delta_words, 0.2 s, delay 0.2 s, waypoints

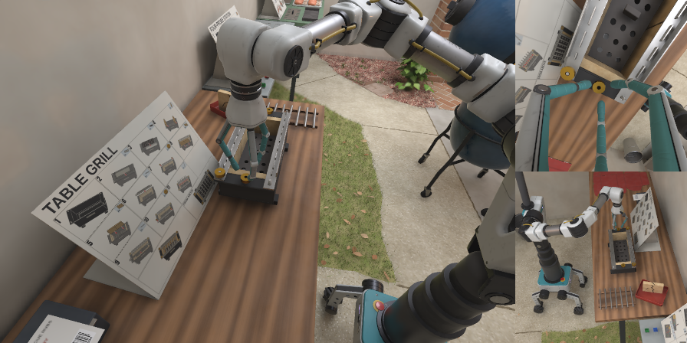R -13 446 463, 1 100 0, 97 -1 -25, 41, tips 0 -27 200, 23 13 200, -23 14 200. Base. Camera 1462, 2 70 71, 100 -3 0

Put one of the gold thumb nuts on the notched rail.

R left 2 down 4 near 2 tipaway 0 open 1t500499500i500500500m500500500 B500500500
